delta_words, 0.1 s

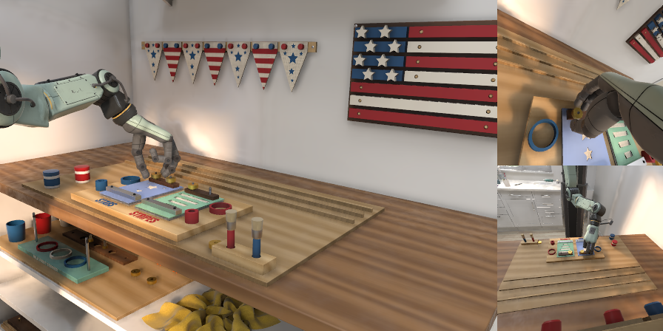R -246 315 1167, 2 100 1, 93 -3 37, 31, tips 19 31 149, 31 81 150, 8 81 150, -13 49 79. Base. Camera 380, 0 24 97, 100 -2 0

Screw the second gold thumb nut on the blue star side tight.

R right 0 ccw 14 close 1t500501500i500499500m500499500r500500501 B500500500
